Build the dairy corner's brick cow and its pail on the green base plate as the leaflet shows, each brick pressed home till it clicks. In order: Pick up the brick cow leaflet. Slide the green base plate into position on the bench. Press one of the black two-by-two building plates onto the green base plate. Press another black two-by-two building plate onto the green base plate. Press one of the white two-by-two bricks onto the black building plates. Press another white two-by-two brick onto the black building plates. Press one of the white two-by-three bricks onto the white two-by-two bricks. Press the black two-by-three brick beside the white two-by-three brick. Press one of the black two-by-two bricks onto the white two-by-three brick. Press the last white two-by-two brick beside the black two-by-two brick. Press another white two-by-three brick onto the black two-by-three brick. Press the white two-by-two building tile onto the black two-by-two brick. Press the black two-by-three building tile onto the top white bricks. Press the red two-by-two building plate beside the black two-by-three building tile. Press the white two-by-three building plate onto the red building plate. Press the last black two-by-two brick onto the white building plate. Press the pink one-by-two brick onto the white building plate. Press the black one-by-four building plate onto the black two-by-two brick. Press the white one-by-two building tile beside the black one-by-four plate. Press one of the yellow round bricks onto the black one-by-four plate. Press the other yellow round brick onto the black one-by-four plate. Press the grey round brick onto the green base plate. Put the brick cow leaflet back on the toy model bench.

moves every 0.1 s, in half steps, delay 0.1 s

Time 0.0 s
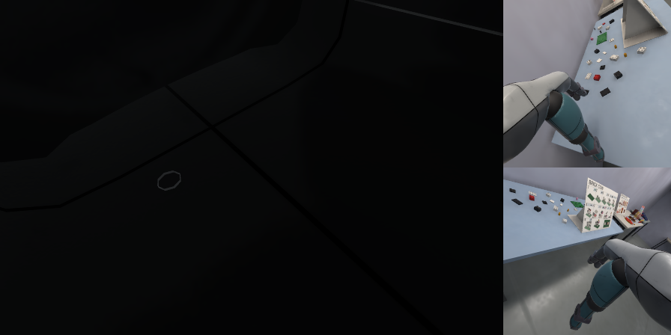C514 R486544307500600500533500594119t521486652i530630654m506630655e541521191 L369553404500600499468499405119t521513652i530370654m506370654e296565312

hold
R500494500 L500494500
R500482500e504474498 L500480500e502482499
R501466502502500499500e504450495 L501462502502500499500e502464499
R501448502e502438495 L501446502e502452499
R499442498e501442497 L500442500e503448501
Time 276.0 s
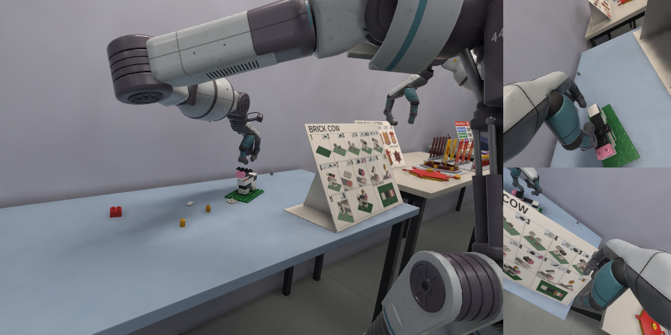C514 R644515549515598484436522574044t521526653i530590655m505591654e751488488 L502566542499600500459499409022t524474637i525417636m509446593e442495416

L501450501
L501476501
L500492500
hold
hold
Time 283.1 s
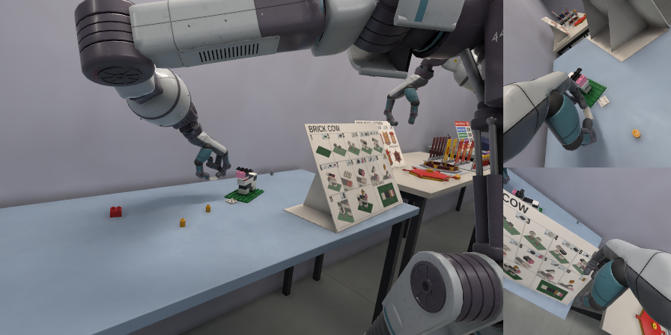C514 R644515549515598484436522574044t521526653i530590655m505591654e751488488 L471578511499600500422500438013t525466634i526421636m509445579e440486393

L520484511500532500500e506534528
L523484514499534499500e514564523
L524484516499536499500e521580530
L528482520500540500500e528590540
L534482523499544501500e528580554
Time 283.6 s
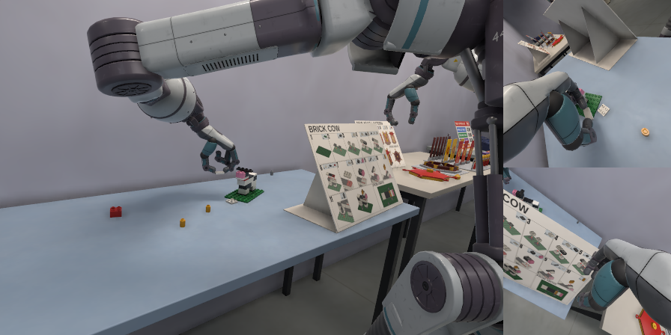C514 R644515549515598484436522574044t521526653i530590655m505591654e751488488 L477573515500600501406500465013t525466634i526421636m509444579e442494401

L540480526499548501500
L542478528499550501500
L544480530499552501500
L545480531499550501500
L549482533499546501500e525522585
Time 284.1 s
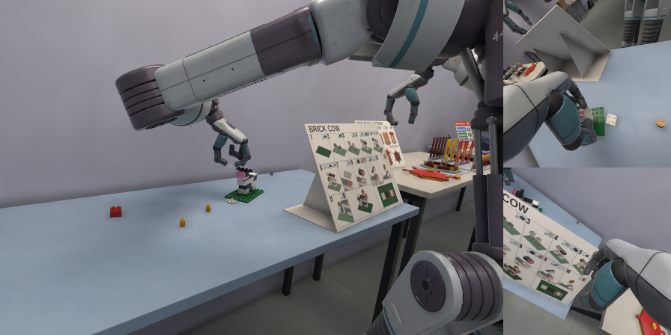C514 R644515549515598484436522574044t521526653i530590655m505591654e751488488 L488568522500600501400500509013t525466634i526421636m509444579e449510419

L547490530497540500500t499495498e524518578
L534506523497528500500
L520518511499516501500
L507512504
hold
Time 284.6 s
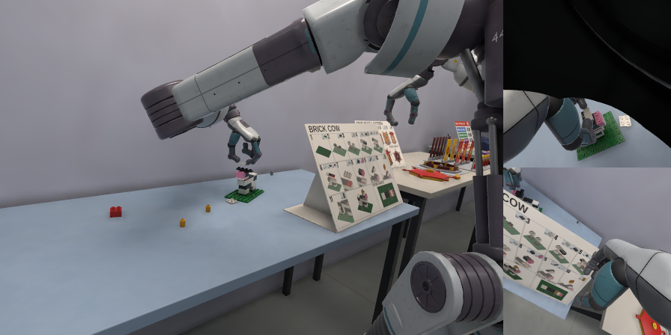C514 R644515549515598484436522574044t521526653i530590655m505591654e751489489 L498567529499600500408499540013t524467634i526421636m509444579e455516435

hold
hold
L501502501
L500506503500502500500
L500510503500504500500
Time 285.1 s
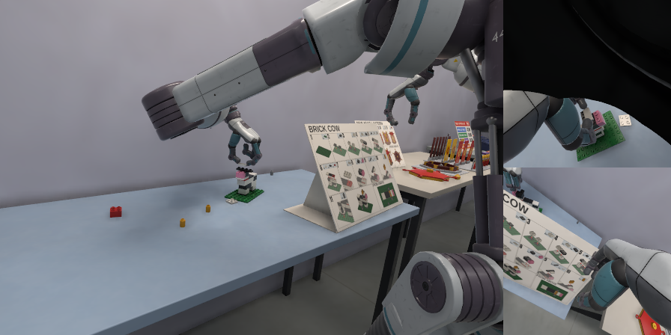C514 R644515549515598484436522574044t521526653i530590655m505591654e751489488 L498567529499600500408499540013t524467634i526421636m509444579e455516435

L501512501
L501512501500504500500
L501512501501504501500
L500510503501504501500
L500510503
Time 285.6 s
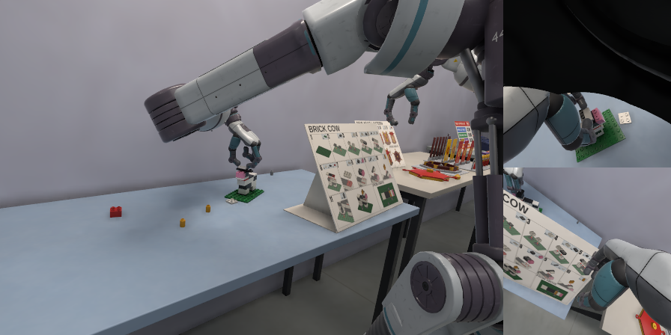C514 R644515549515598484436522574044t521526653i530590655m505591654e751489488 L498570530499600501410499543013t524467634i526421636m509444579e456518436

L499508501
L500508500
L500508500
L500506500
L500506500
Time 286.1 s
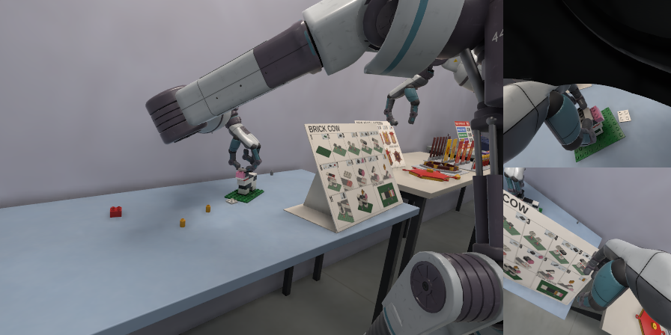C514 R644515549515598484436522574044t521526653i530590655m505591654e751489488 L499573530499600501410499544013t524467634i526421636m509444579e457518437

L500506500
L499508501
L499510501
L499512501
L500512500
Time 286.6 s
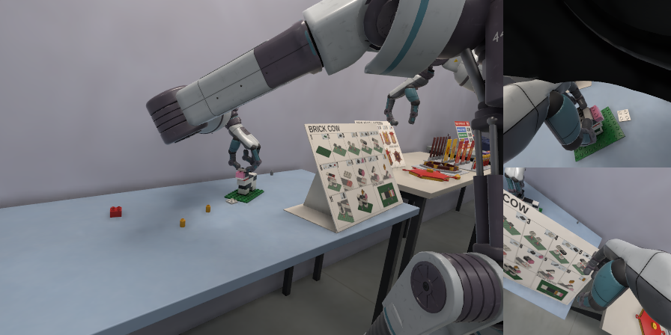C514 R644515549515598484436522574044t521526653i530590655m505591654e751489488 L498573530499600501410498544013t524466634i526420636m509444579e457519437

L500514500
L499514501
hold
L500502500
hold
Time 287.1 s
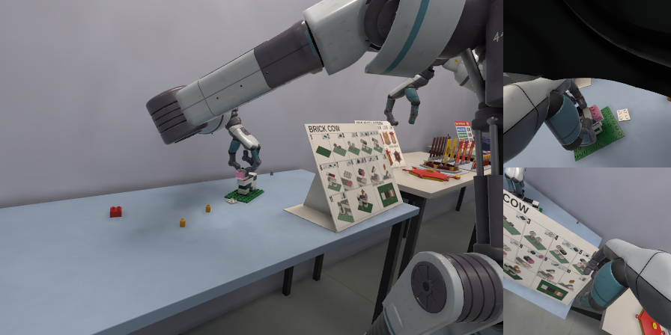C514 R645515549515598484436522574044t521526653i530590655m505591654e751489488 L498574530498600501410498544013t524466633i526420636m509444579e457519437

hold
hold
hold
hold
Lt500498499i501505498
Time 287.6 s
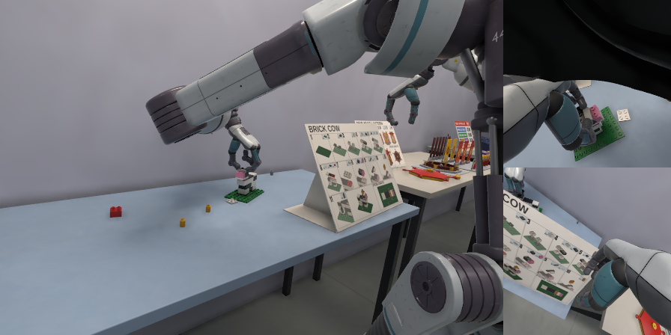C514 R644515549515598484436522574044t521526653i530590655m505591654e751489488 L498573530498600501410498544013t524466634i526420636m509444579e457519437

Lt500499500i500501500
Lt500501500i500499500
hold
Lt500502500i500498500
L501504501t500502500
Lt500505500i499495500
Lt500505501i499494500
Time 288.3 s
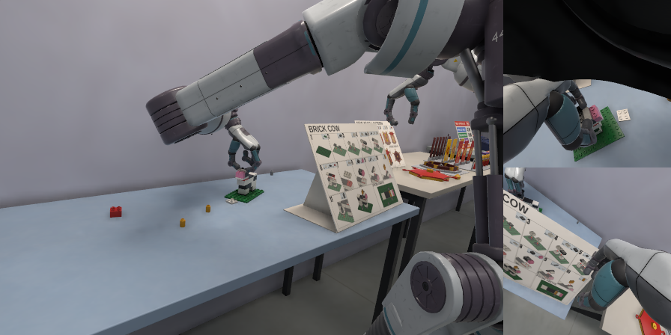C514 R644515549515598484436522574044t521526653i530590655m505591654e751489488 L498574530499600501410499544016t524468633i526419636m509444579e457519437

R500502500 L500500500t500504501i500496500
Lt500501500i500499500
hold
Li500501500
Lt500498500i500500499m500501506
Lm500500507
L500496500t500498500m500500507
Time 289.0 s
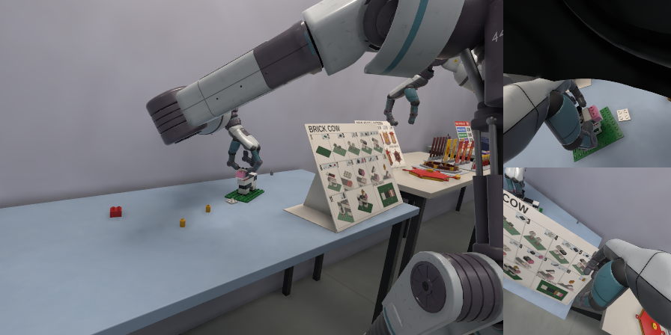C514 R644516549515598484436522574044t521526653i530590655m505591654e751489488 L498574530499600501410499544022t524472634i525414636m509445580e457519437

L500488500499500499500m500500507
L500484500m500501506
L499490501499498499500m500501505
R500500500 L497498500499498499500
L497500500
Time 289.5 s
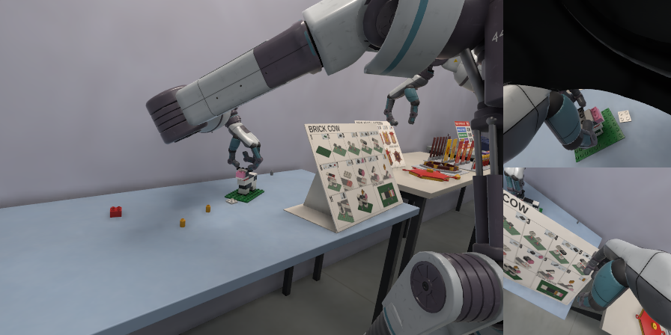C514 R644516549515598484436522574044t521526653i530590655m505591654e751489488 L498572530500600500410500543020t524470634i525414635m509446592e457518437

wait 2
Lm500500501
Lt500497499i500503500
L500502500t500493500i501506501
Lt500490500
L500502500t500497500i501505500
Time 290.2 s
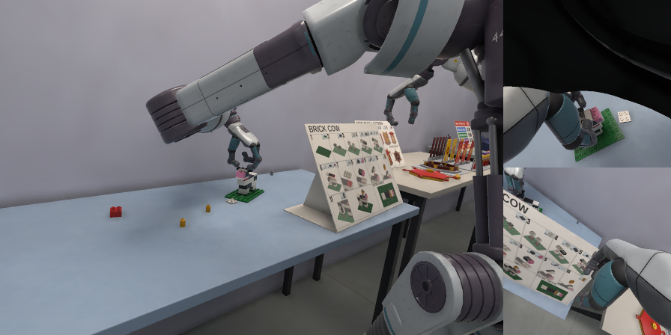C514 R644515549515598484436522574044t521526653i530590655m505591654e751489488 L498572530500600500410500543016t524467633i526417635m509446593e457518437

Li500505500
Lt500501500
L500502500t500499500
L500506500t500497500
L500510500t500500499i500502499
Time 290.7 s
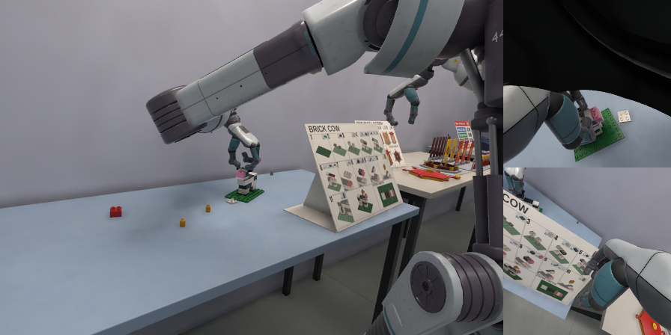C514 R644515549515598484436522574044t521526653i530590655m505591654e751489488 L498572530500600500410500543008t524463633i526424636m509446593e457518437

L500512500t500498498i501504498m500500497
L500512500t500498500i500499500m500499500
L499514501t500499500i500500501
L499514501t500498500i500501500m500500498
Lt500496499i500503500m500501496
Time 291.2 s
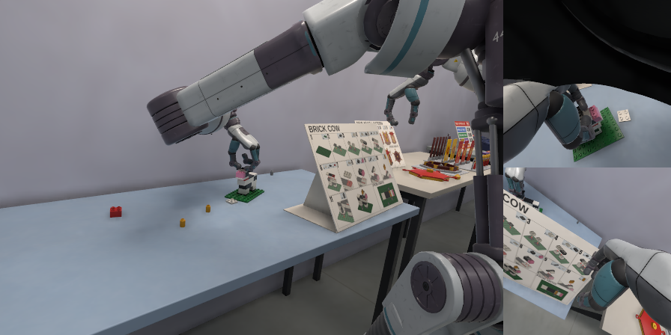C514 R644515549515598484436522574044t521526653i530590655m505591654e751489488 L498574530500600500410500543004t524460632i527426633m509445592e457519437

hold
Li500501501m500500496
Lt500500501i499499502m500500496
L499510501t500502501i499497502
L499506501t500507502i499492503m500500502
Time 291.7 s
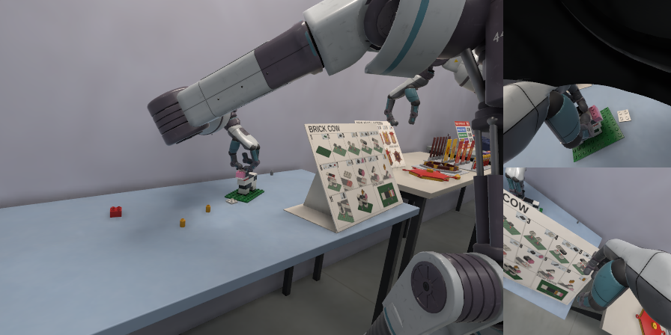C514 R645516549515598484436522574044t521526653i530590655m505591654e751489488 L498574530500600499410500543000t524456631i528429632m509446586e457519437

L497494500t500510501i498486503m500500506
L499478499t500512503i498484503m499499507
L493472484500492500500t500510503i498487502
L479482459500474500500t500506501i499495500
L468500439500464500500i500499500m500500501e453450408
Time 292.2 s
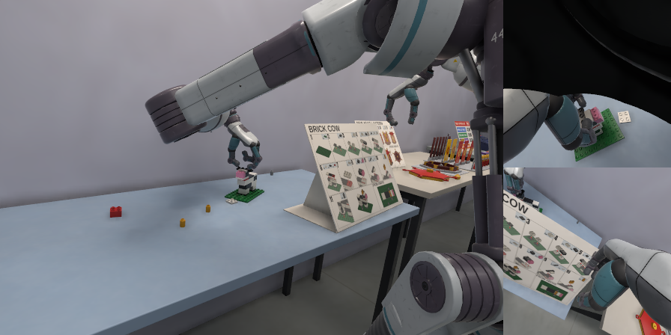C514 R644516549515598484436522574044t521526653i530590655m505591654e751489488 L497570529500600499409500541019t524468634i525413635m508445592e456517436

L465510436500464500500e451434405
L468512442500466500500i500501500
L470514445500466497500
L475512452500470497500
L482508465501480499500
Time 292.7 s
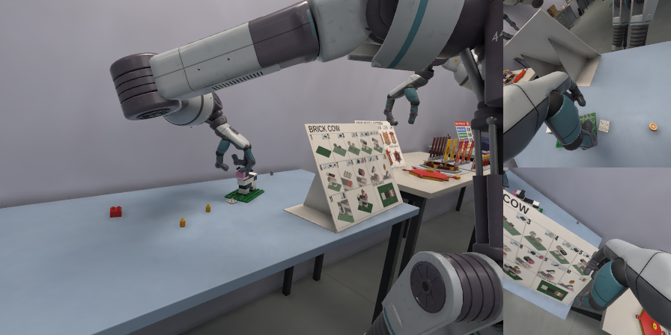C514 R644515549515598484436522574044t521526653i530590655m505591654e751489488 L489572514500600499401500510022t524471633i525412635m508446593e444502413

L489506477500490500500
L492504486500494500500
L493504487499494499500
L492504486500494500500
L492504483500494500500
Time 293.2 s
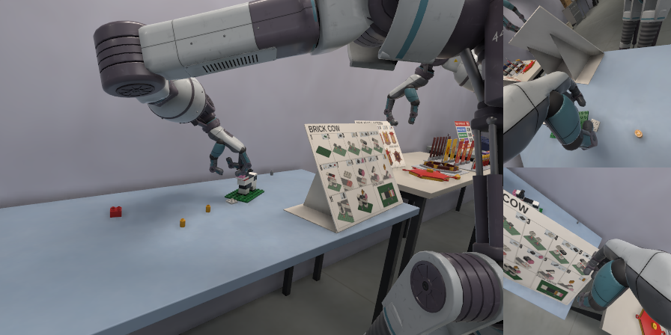C514 R644516549515598484436522574044t521526653i530590655m505591654e751488488 L485574507500600499400500498022t524471633i525412635m508446593e441492405

L492504483500492500500
L492506486500492500500
L493504487501494499500
L492504486500494500500
L493504484500494500500
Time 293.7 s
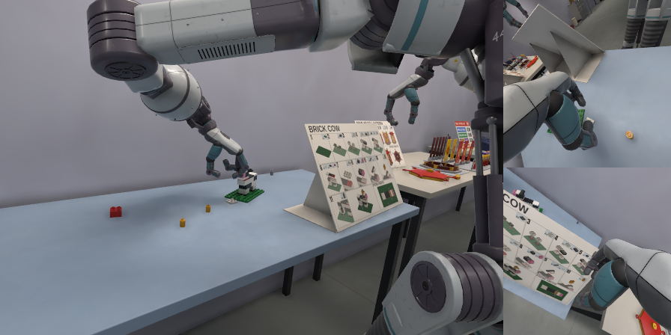C514 R644515549515598484436522574044t521526653i530590655m505591654e751488488 L483575503500600500400500492022t524471633i525412635m508446593e439483402

L493504484500494500500
L493504484500494500500e494462497
L493504487500494500500e496470493
L494506486499494499500e497476494
L492506480500496497500e503512472
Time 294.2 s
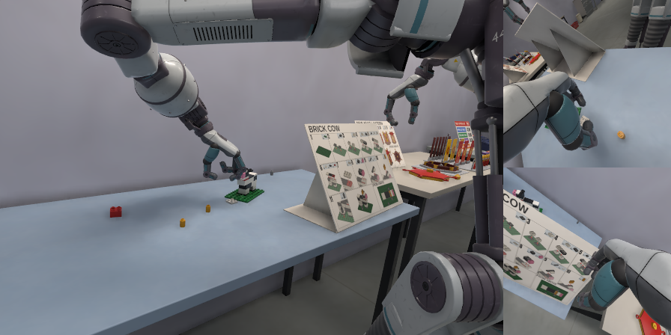C514 R644516549515598484436522574044t521526653i530590655m505591654e751489488 L481576499500600499401500486022t524471633i525412635m508446593e437473401

L483510466501498499500e510546439
L476514453500498500500e516560425
L473510453500498500500e517550432
L475510455500498500500e518542436
L465518436e526544421
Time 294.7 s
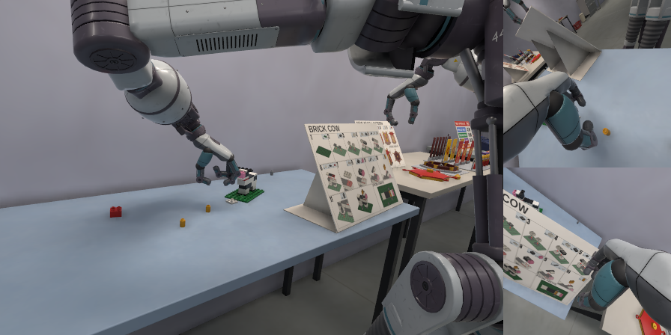C514 R644515549515598484436522574044t521526653i530590655m505591654e751489488 L475578489501600500402501483022t524471633i525412635m508446593e440482388

L449524409e535544400
L439530391e540536398
L439530391e540524407
L451532414499500501500e531514432
L468532445e520510460
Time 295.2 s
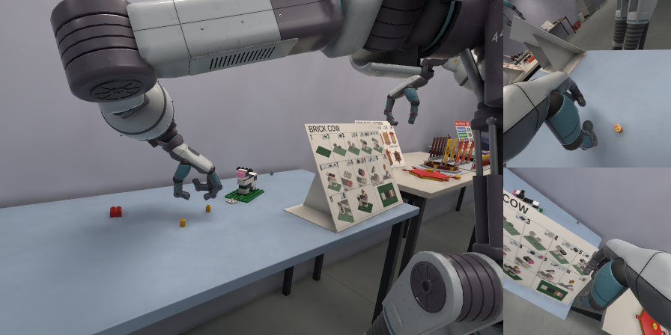C514 R644515549515598484436522574044t521526653i530590655m505591654e751489488 L462584465501600500402501482022t524471633i525412635m508445593e450493363

L484522476e506502489
L494510494499500501500
hold
hold
L494520494t500499500i500501500
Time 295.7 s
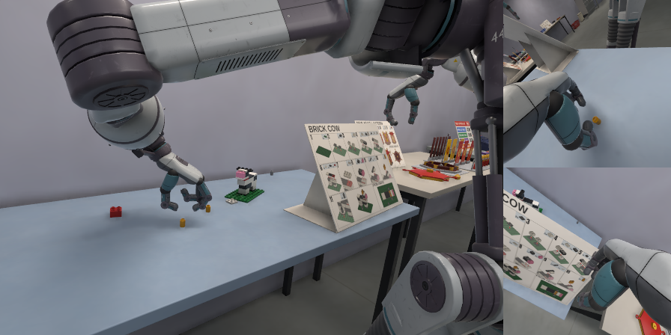C514 R644516549515598484436522574044t521526653i530590655m505591654e751489488 L458589457500600500402500482022t524471633i525412635m508445593e452494358

L489538492t500496500i501504500
L492546494t500495500i501505500
L496542499i501505500
L500526500i500505500
L500508500t500498500i500505500
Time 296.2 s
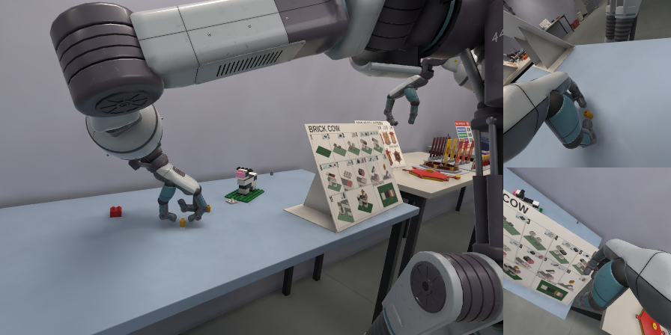C514 R644516549515598484436522574044t521526653i530590655m505591654e751489488 L457598456501600499402501482015t524467633i526417635m508445593e452497359

Lt500498500i500505500
Lt500497500i501505500
Lt500497500i501505500
Lt500497500i501505500
Lt500497500i500505500
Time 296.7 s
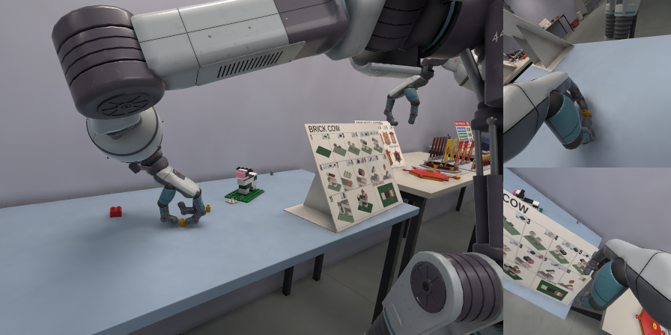C514 R644515549515598484436522574044t521526653i530590655m505591654e751489488 L457599456500600500402500482008t524463633i527425635m508446593e452497360

Lt500496500i500505500
Lt500500499i500501500
Lt500496497i501504497m500500498
Lt501491495i502509494m500501496
Lt501487494i502512493
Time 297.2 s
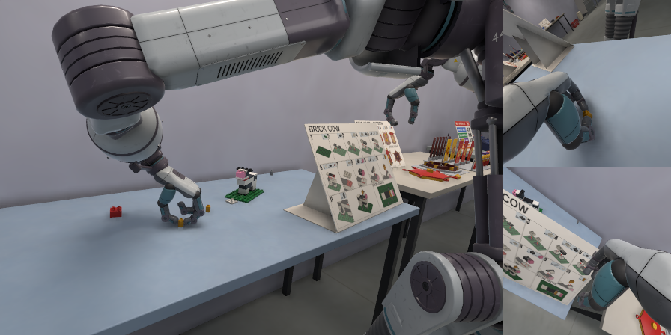C514 R644516549515598484436522574044t521526653i530590655m505591654e751489488 L457599456500600500402500482004t524461633i527429635m508445593e452497360

Lm500500496
Lt502487495i502512494m500500496
Lm500500496
Lt502491497i502509496m500500496
Lt501495499i501505498m500500496
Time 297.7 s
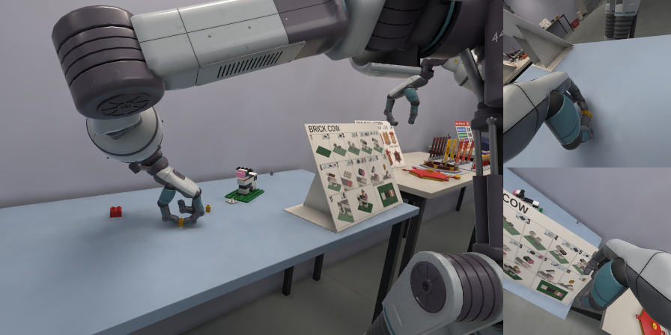C514 R644516549515598484436522574044t521526653i530590655m505591654e751489488 L457599456500600500402500482001t524460632i527430634m508446585e452497360

L500498500m500500496
L501480501m500500496e497488497
L504462507500496500500
L520454531500484500500m500499498
L535456555500472500500t502493497i501506497m500498499
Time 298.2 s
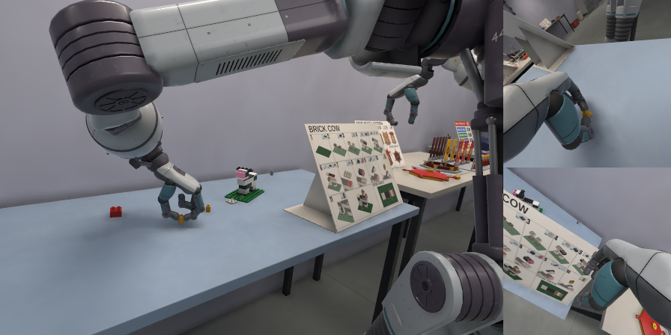C514 R644515549515598484436522574044t521526653i530590655m505591654e751488488 L457595457500600500402500481002t524460633i527430635m508446580e452495359

L548458582500456500500e496500510
L555462595500444500500t501492497i501507497
L556464596500434500500t501491497i501509496
L555466589501430499500t502489496i502510495
L551468582504434499500t502488495i502511494
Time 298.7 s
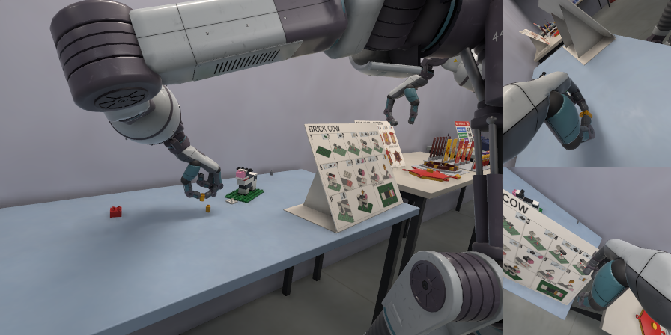C514 R644516549515598484436522574044t521526653i530590655m505591654e751488488 L468584478499600498419498442003t524460633i527430635m508444579e451495362

L548468576504442499500t502487494i502512493e496508516
L545470574510456496500e507536516
L542472574516470493500t502487495e511548514
L542470576514482492500e497528537
L547470578e479500569
